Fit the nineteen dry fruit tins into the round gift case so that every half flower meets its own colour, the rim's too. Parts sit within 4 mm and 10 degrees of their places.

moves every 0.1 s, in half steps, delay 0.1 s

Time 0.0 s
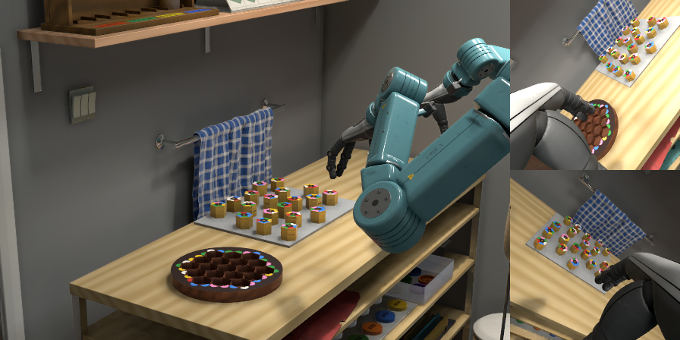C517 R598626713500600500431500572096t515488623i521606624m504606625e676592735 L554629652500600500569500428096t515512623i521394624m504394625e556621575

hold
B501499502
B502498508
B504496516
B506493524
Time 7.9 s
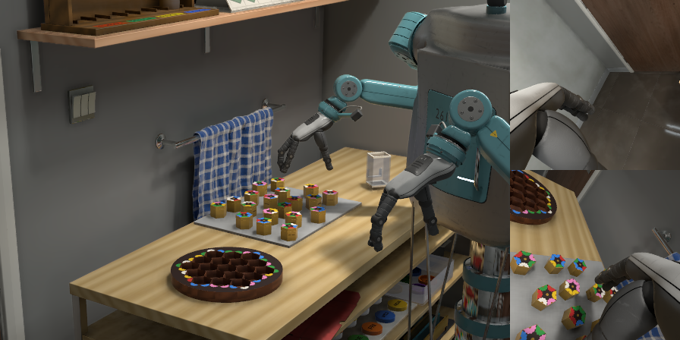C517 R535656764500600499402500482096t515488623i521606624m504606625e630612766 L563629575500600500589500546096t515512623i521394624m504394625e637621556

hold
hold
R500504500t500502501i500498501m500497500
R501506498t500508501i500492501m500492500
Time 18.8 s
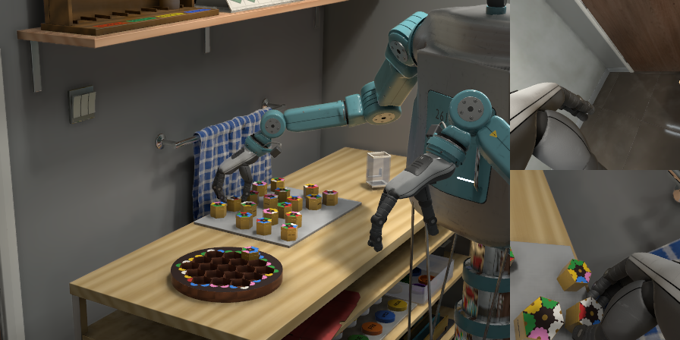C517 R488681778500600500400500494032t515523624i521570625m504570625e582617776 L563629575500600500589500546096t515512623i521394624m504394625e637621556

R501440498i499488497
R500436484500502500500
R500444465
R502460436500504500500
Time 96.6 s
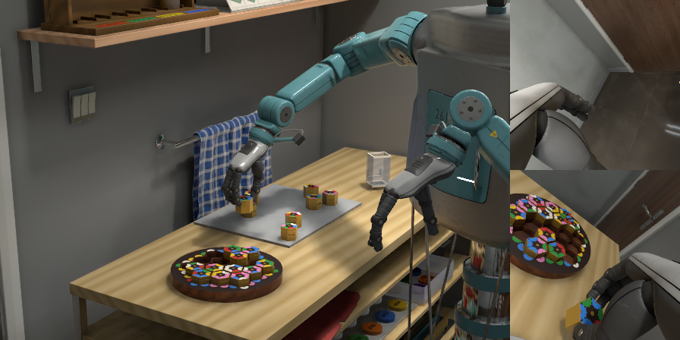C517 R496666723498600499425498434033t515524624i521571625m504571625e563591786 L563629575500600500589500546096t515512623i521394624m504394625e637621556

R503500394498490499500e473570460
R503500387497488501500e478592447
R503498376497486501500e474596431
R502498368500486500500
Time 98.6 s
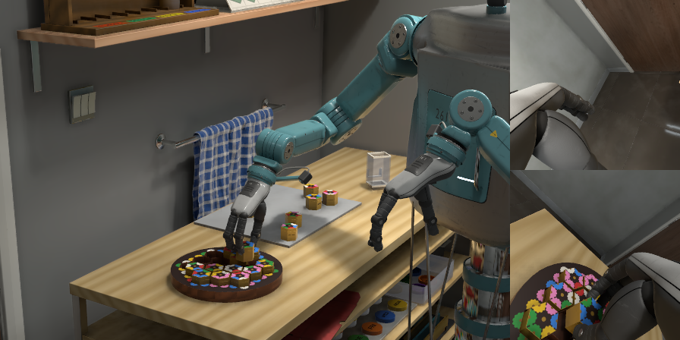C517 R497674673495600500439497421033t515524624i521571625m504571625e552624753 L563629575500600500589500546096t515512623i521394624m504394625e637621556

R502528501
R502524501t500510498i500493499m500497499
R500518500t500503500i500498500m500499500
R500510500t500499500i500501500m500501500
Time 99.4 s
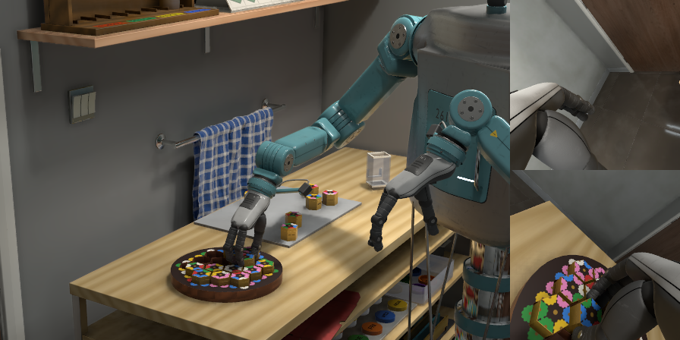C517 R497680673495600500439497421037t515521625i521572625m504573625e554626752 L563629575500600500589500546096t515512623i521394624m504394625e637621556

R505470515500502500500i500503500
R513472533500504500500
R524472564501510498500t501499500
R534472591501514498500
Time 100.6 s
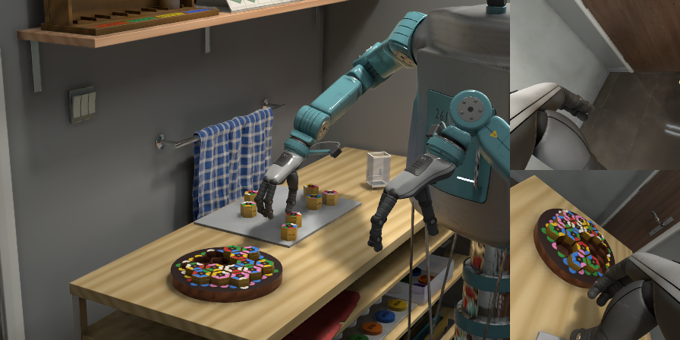C517 R518670725497600499421497439044t515518625i521576625m504577625e585595789 L563629575500600500589500546096t515512623i521394624m504394625e637621556

R549502628503518499500i500501500e628474505
R550502631501518498500e627488488
R550502631501518498500e625506471
R551502629500518500500e612520458
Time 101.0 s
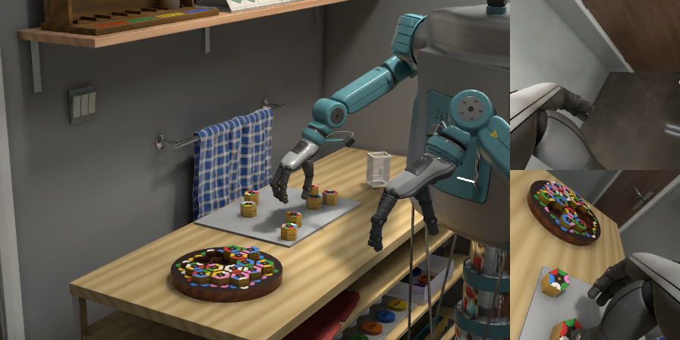C517 R529670753497600500413498451044t515518625i521577625m504577625e611592787 L563629575500600500589500546096t515512623i521394624m504394625e637621556

R549502623500518500500e591526454
R546508614501516498500e567540452
R539516598501514498500e543554451
R529526571498510499500e519554460
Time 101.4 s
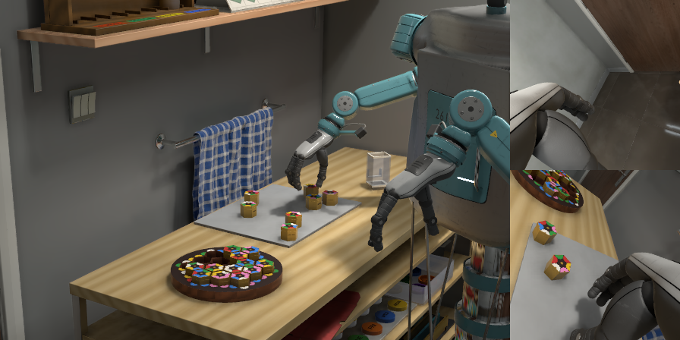C517 R539672777498600500408498462044t515518625i521577625m504577625e627600777 L563629575500600500589500546096t515512623i521394624m504394625e637621556

R520530545500506500500e506544471
R508520521e499524486
Re498508496
hold
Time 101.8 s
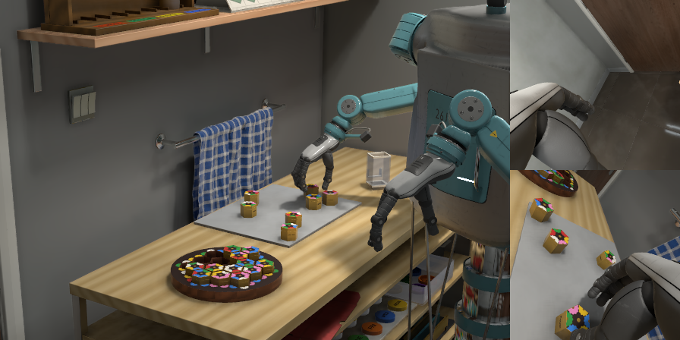C517 R541676783498600499407497464044t515518625i521577625m504577625e628606773 L563629575500600500589500546096t515512623i521394624m504394625e637621556

hold
R498502499
R498512499e497512493
R498524499t500502500i500498500m500498500e494526487
R500530500t500504499m500499500e492536479
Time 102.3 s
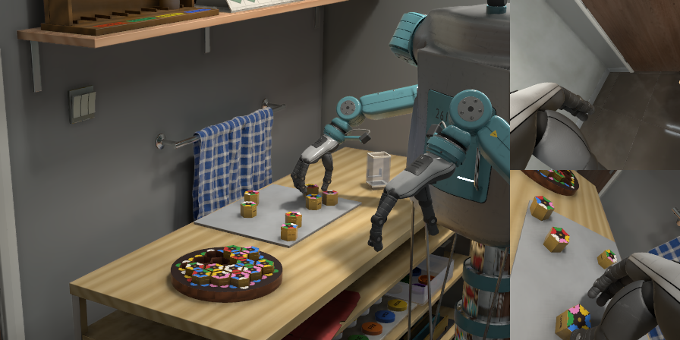C517 R541677783498600500407498464044t515518625i521577625m504577625e627607772 L563629575500600500589500546096t515512623i521394624m504394625e637621556

R500528500t500503500m500498500e491538476
R500522500t500505500i500495500m500495500e494526482
R500514500e495514492
Rt500504500i500495500m500495500
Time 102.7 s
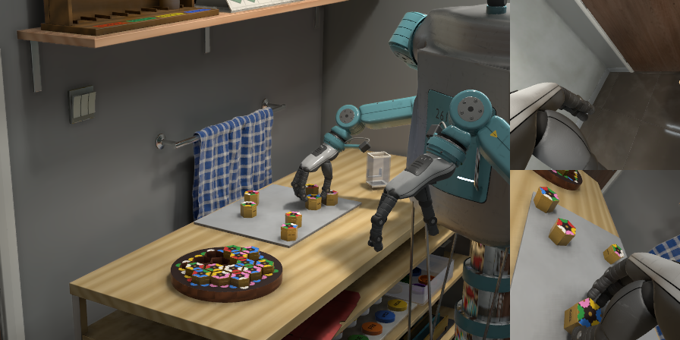C517 R541683783498600499407498464035t515522625i521572625m504572625e626614768 L563629575500600500589500546096t515512623i521394624m504394625e637621556

Rt500501500i500499500m501500500
Rt500506499i500497500m500499500
R500500500t500511498i500494499m500498499
R500490500t501514497i500492498m500496499
R500478500
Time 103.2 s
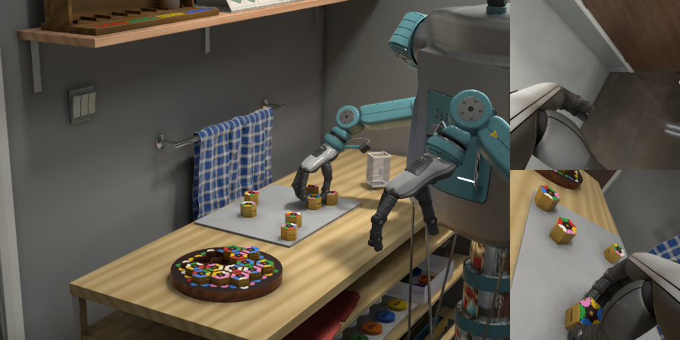C517 R541683783498600500407498464034t515523624i521571626m504572625e626614768 L563629575500600500589500546096t515512623i521394624m504394625e637621556

R500456500t501514497i500491498m500494499
R499440497t501513497e511484504
R495438485498494499500e505496499
R489444468498486499500e498512492
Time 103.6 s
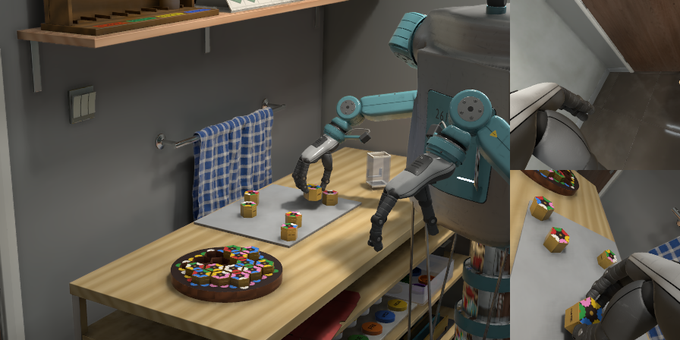C517 R541675783498600500407498464033t515524624i521571625m504571626e628611769 L563629575500600500589500546096t515512623i521394624m504394625e637621556

R479460443500474500500e484520495
R470478419500464500500e473516507
R462490400500454500500e458510519
R458498388500448500500
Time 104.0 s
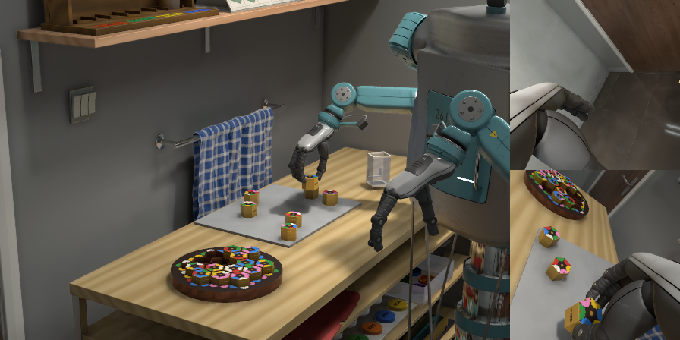C517 R537666771498600499414498449033t515524624i521571625m504571626e625614769 L563629575500600500589500546096t515512623i521394624m504394625e637621556

R458500384500448500500
R458500384498448499500
R458498384498448499500
R456498383499448502500
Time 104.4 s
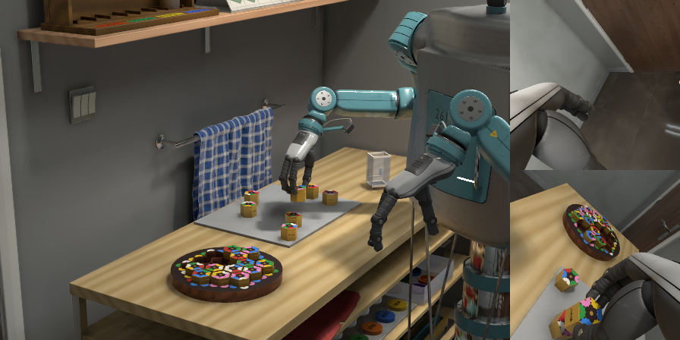C517 R527666744499600499444499417033t515524624i521571625m504571626e606617775 L563629575500600500589500546096t515512623i521394624m504394625e637621556

R456500383499448502500
R456500383498446499500
R458498384498448499500e371514478
R458498384497448501500e372518457
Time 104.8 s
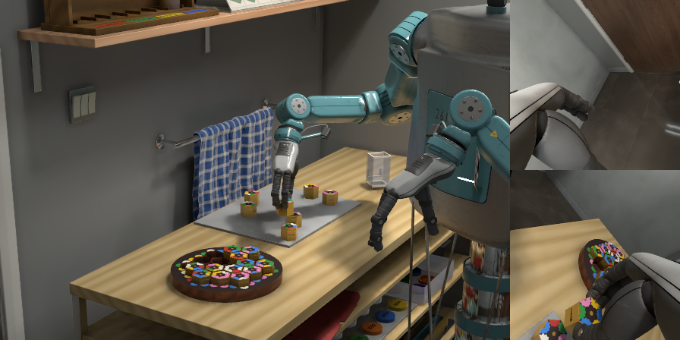C517 R518666719500600499480499402033t515524624i521571625m504571626e580619774 L563629575500600500589500546096t515512623i521394624m504394625e637621556

R456500383497448501500e375520436
R455500384500448500500e382520417
R460508392500452500500
R466518405497458501500
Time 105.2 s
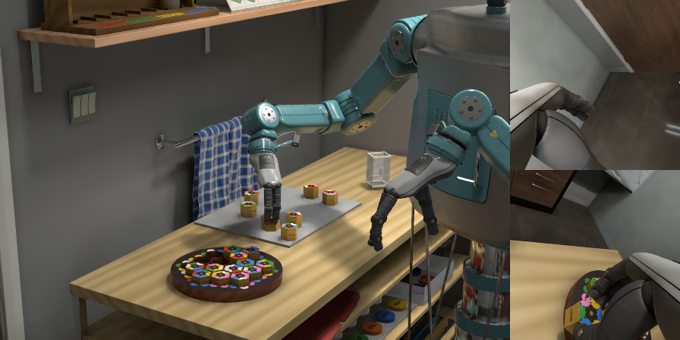C517 R509666695501600499517499402033t515524624i521571625m504571626e555623758 L563629575500600500589500546096t515512623i521394624m504394625e637621556

R475528429497470501500
R483534455499480502500
R492524479499490502500
hold
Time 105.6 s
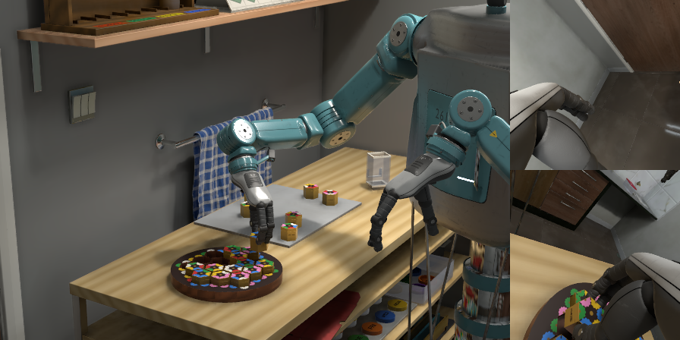C517 R504672682501600499536498407033t515524624i521571625m504571626e548625747 L563629575500600500589500546096t515512623i521394624m504394625e637621556

hold
hold
R500492500498500503500
R500486500496500507500
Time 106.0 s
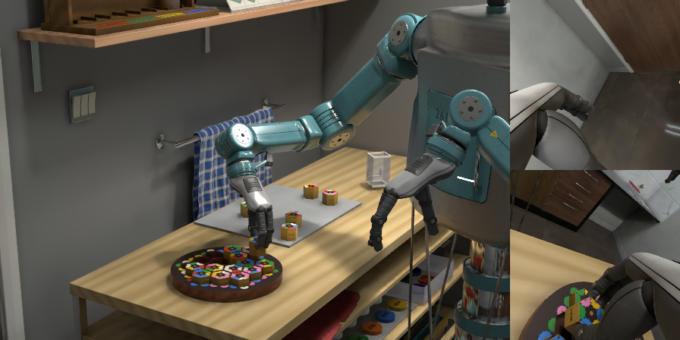C517 R504673681500600498538498407033t515524624i521571625m504571626e547626746 L563629575500600500589500546096t515512623i521394624m504394625e637621556

R500498500
R499514502
R500526500
R502528501
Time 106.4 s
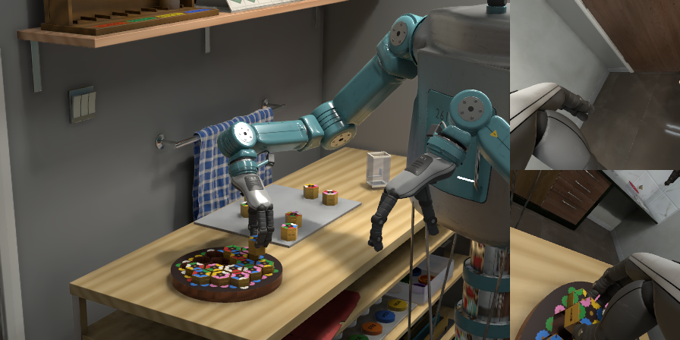C517 R504674681497600496538498407033t515524624i521571625m504571626e549626746 L563629575500600500589500546096t515512623i521394624m504394625e637621556

R502526501
R500524500t502510498i499494499m500496498
R500518500t501503500i500498500m500498500
R500510500t500499500i500501500m500501500
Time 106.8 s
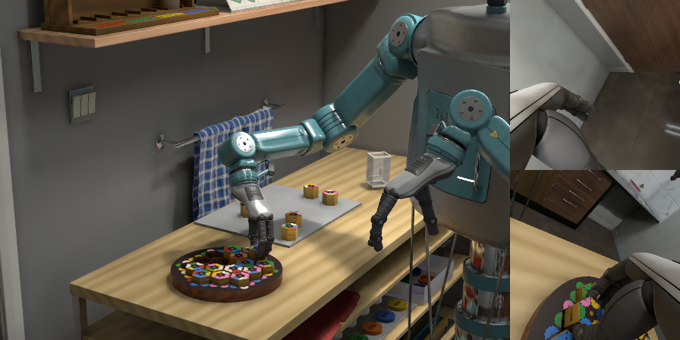C517 R504679681498600496538497407033t516524624i521571625m504571626e549627746 L563629575500600500589500546096t515512623i521394624m504394625e637621556

R500504500t499499500m500502500
R500502500t499498500i500502500m500502500
R500492500t499497500i500502500m500502500
R501478503t499494500i500504500m500504500
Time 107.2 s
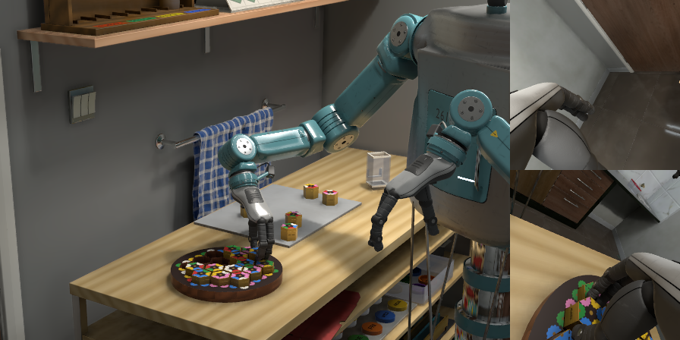C517 R504679681497600497538498407036t516522624i521573626m504573626e549627745 L563629575500600500589500546096t515512623i521394624m504394625e637621556

R505470515500504500500
R510470534500508500500t500497500i500502500
R519470561501516498500t500499500
R527472587501522498500
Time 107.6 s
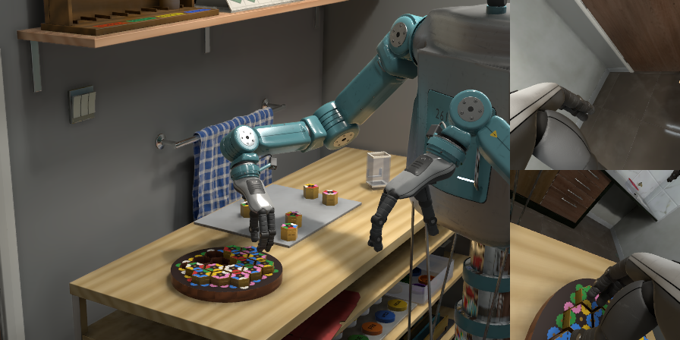C517 R505673686497600497534498406045t515517624i521577626m504577626e553625754 L563629575500600500589500546096t515512623i521394624m504394625e637621556

R536482606501528498500
R542494616501530498500e585468591
R541500621501530498500e593468577
R540502623502532497500e598468562
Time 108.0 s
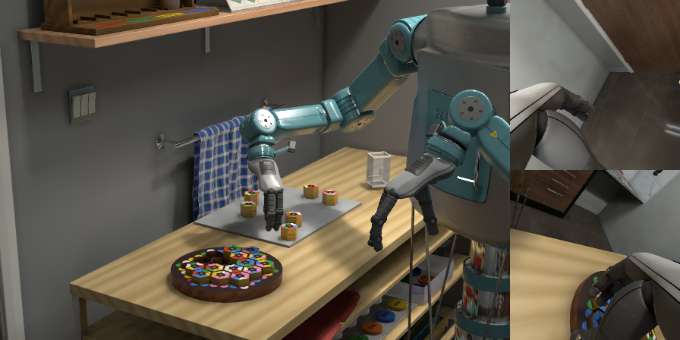C517 R512670706498600498516498401045t515517624i521577626m504577626e565620769 L563629575500600500589500546096t515512623i521394624m504394625e637621556

R541500625502532497500e598470547
R540502623502532497500
R539510613504528498500
R534518598504524498500
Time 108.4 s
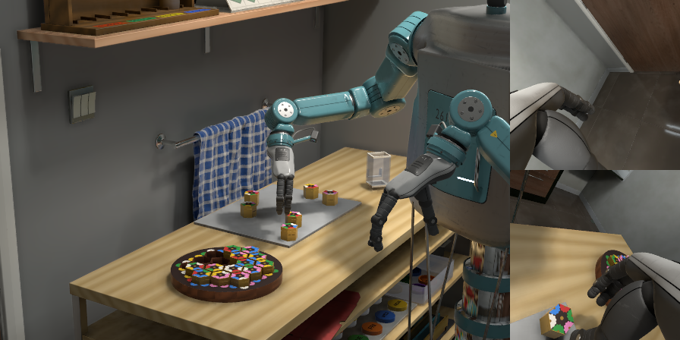C517 R521670732499600498493498400045t515517624i521577626m504577626e586614779 L563629575500600500589500546096t515512623i521394624m504394625e637621556

R525528574502518497500
R516532547501512498500
R507522523
hold
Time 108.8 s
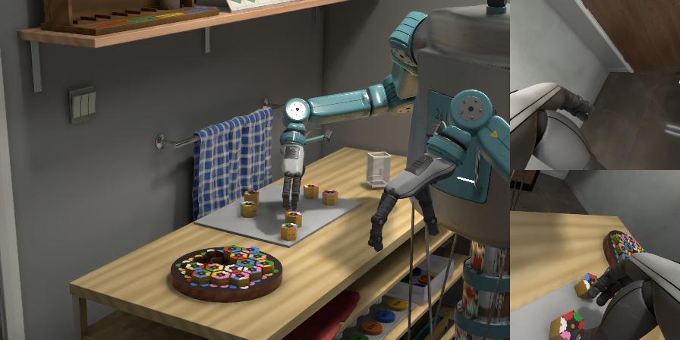C517 R527676749500600500479500402045t515517624i521577626m504577626e597613780 L563629575500600500589500546096t515512623i521394624m504394625e637621556

hold
hold
R501512498500502500500
R501526498t500501500i500499500m501499500
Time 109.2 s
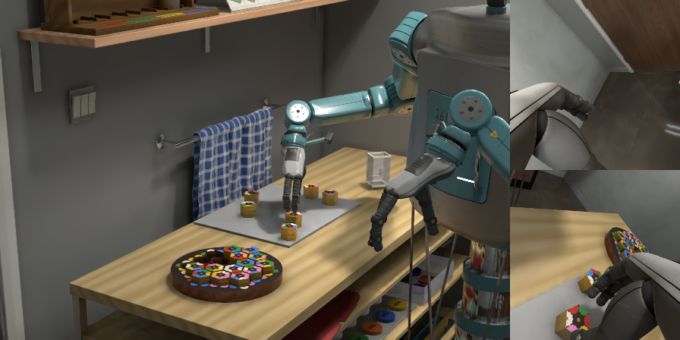C517 R527676749500600500479500402045t515517624i521577626m504577626e597613780 L563629575500600500589500546096t515512623i521394624m504394625e637621556

R500532500t500505499i500496499m501497499
R500530500t500503500i500497500
R500524500t500505500i500495500m500494500
R500514500i500496500
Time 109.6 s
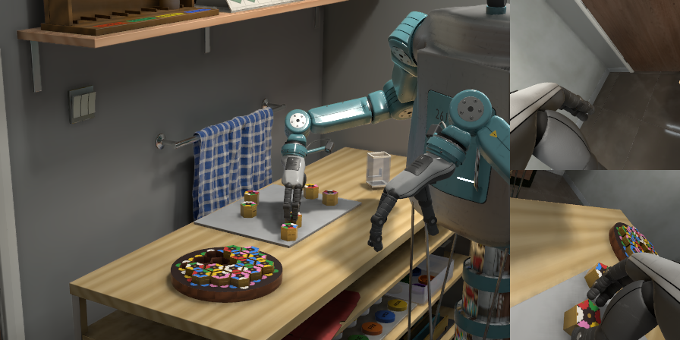C517 R527682749500600500478500402039t515520624i521574625m504574625e596615778 L563629575500600500589500546096t515512623i521394624m504394625e637621556

R500506500t500504500i500495500m500496500
R500502500t499500500i500499500m500499500
Rt500507499i500496499m500498499
R500500500t501515497i499491498m500496499
